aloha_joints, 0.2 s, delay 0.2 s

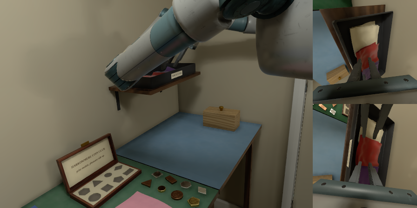R joints 76 27 -70 85 70 -69 -63, 784 -56 431, 39 38 -84, 77 36 52, 26. L joints 60 18 -52 105 34 -97 167, 731 48 438, 60 -14 -79, 77 36 52, 26. Torso joints 936. Base. Camera -258 605 589, 85 -44 -30, -48 -87 -8
[1.046, 0.319, -0.900, 1.829, 0.594, -1.691, 2.922, 0.20, 1.334, 0.464, -1.225, 1.476, 1.223, -1.213, -1.098, 0.20, 0.936, 0.000, 0.000, 0.000]

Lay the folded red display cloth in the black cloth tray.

[1.028, 0.294, -0.897, 1.972, 0.412, -1.790, 2.891, 0.20, 1.308, 0.580, -1.179, 1.687, 1.113, -1.119, -1.009, 0.20, 0.935, 0.000, 0.000, 0.000]
